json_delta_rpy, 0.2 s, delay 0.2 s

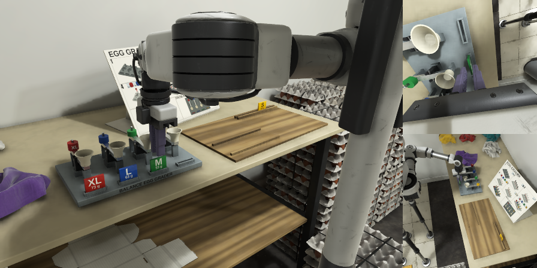R 536 324 82, 0 1 -100, -98 -21 -1, 15. Base. Camera -153 518 423, 84 -38 -39, -41 -91 1

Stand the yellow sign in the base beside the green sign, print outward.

{"arm": {"position": {"x": 23.5, "y": -39.3, "z": 9.1}, "grip": 0.19}}
